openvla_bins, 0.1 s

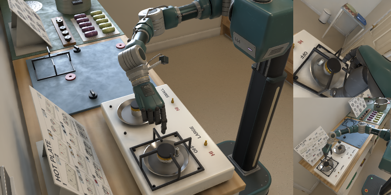R 34 84 1016, 11 86 49, 42 41 -81, 47, tips 15 4 124, 14 89 125, 6 43 74, -10 40 66, -21 39 59. Base. Camera 1767, -2 -76 -65

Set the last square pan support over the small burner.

129 129 127 128 128 128 125 128 128 128 128 128 128 128 128 128 128 128 128 128 128 128 128 125 128
